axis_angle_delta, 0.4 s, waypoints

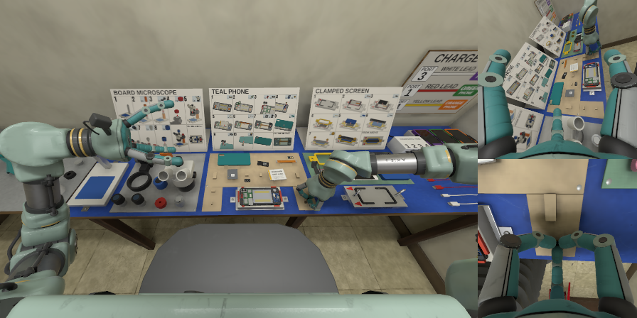R 402 -278 13, 8 6 -100, -49 -87 -9, 6, tips 0 -11 132, 10 5 132, -10 5 132. L 405 168 331, 36 -90 -26, -93 -38 3, 142, tips 0 82 147, 71 -41 147, -71 -41 147. Base. Head 0 49. Camera 104 0 599, 66 0 -75, 0 -100 0

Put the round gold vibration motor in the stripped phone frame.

right position: 0.8 3.6 2.6; rotation: 0.59 -0.80 0.00 30.2; gripper: 0.0; thumb: 0.0 0.4 -0.3; index: -0.6 -0.3 -0.4; middle: 0.5 -0.3 -0.3
left position: -0.1 -0.1 0.1; rotation: 0.27 -0.96 0.05 0.1
base: 0.0 0.0 0.0
head: -0.1 -0.1
